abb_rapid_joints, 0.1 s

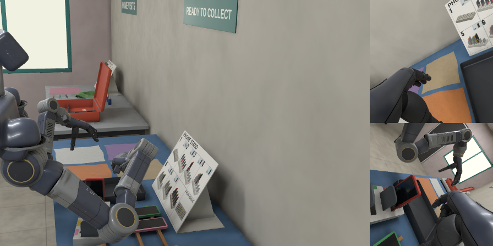R joints 17 54 -59 84 88 -71 -67, 453 90 175, 17 36 -92, -37 89 28, 58, tips 15 -3 124, 15 96 125, 6 43 74, -10 41 65, -21 39 59. L joints 38 30 18 116 24 -108 -31, 399 450 202, 17 3 -98, -97 -17 -17, 96, tips 15 12 123, 21 -106 124, 4 -106 125, -13 -107 122, -28 -104 102. Torso joints 582. Base. Camera -23 -1289 820, 45 85 -28, 89 -46 4
T_ROB_R: MoveAbsJ [17.4,54.4,-59.2,84.1,88.2,-71.2,-66.5], vmax, fine, tool0;
T_ROB_R: g_MoveTo 57.7;
T_ROB_R: Set_thumb [14.8,-2.9,124.3];
T_ROB_R: Set_index [14.8,96.2,125.4];
T_ROB_R: Set_middle [6.4,43.4,73.9];
T_ROB_R: Set_ring [-10.0,40.7,65.5];
T_ROB_R: Set_little [-21.0,38.6,59.4];
T_ROB_L: MoveAbsJ [38.3,30.0,17.8,115.8,24.4,-107.7,-31.2], vmax, fine, tool0;
T_ROB_L: g_MoveTo 96.0;
T_ROB_L: Set_thumb [15.1,12.0,123.1];
T_ROB_L: Set_index [21.1,-105.7,124.2];
T_ROB_L: Set_middle [4.0,-106.2,125.3];
T_ROB_L: Set_ring [-12.5,-106.9,121.5];
T_ROB_L: Set_little [-28.1,-104.4,102.2];
Set_torso [582.5];
Set_base [0.0,0.0,0.0];

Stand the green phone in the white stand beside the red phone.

T_ROB_R: MoveAbsJ [15.4,58.0,-59.6,78.7,89.7,-72.4,-60.5], vmax, fine, tool0;
T_ROB_R: Set_thumb [14.9,-3.0,124.3];
T_ROB_R: Set_index [14.9,96.2,125.3];
T_ROB_R: Set_middle [6.4,43.4,74.0];
T_ROB_R: Set_ring [-10.1,40.7,65.6];
T_ROB_R: Set_little [-20.7,38.7,59.4];
T_ROB_L: MoveAbsJ [38.3,30.2,17.8,115.8,24.4,-107.9,-31.1], vmax, fine, tool0;
Set_torso [581.7];
Set_base [-0.1,0.2,0.0];
